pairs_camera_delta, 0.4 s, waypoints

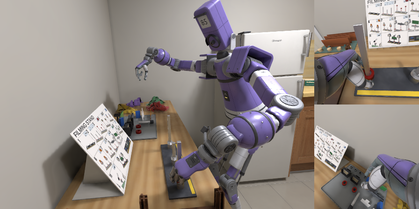R -106 -186 1223, 13 99 0, -96 12 -24, 11, tips 15 28 124, 15 65 125, 6 43 74, -10 41 65. L 88 272 635, -10 78 61, 92 -16 35, 27, tips 16 -18 125, 15 -77 126, 6 -43 68, -10 -41 60. Base. Camera 1283, -6 -97 -25

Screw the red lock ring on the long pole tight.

R: position x=+0 y=+0 z=+0 grip=-1 thumb thumb_x=+0 thumb_y=+0 thumb_z=+0 index index_x=+0 index_y=+0 index_z=+0 middle middle_x=+0 middle_y=+0 middle_z=-1 ring ring_x=+0 ring_y=+0 ring_z=+0 | L: position x=+0 y=-1 z=+4 rotation rx=-1.7 ry=-30.0 rz=-7.2 grip=+1 thumb thumb_x=-1 thumb_y=+1 thumb_z=+0 index index_x=+0 index_y=+1 index_z=+0 middle middle_x=+0 middle_y=+0 middle_z=+5 ring ring_x=+0 ring_y=+1 ring_z=+5 | base forward=+0 left=+0 turn_left=+0.0
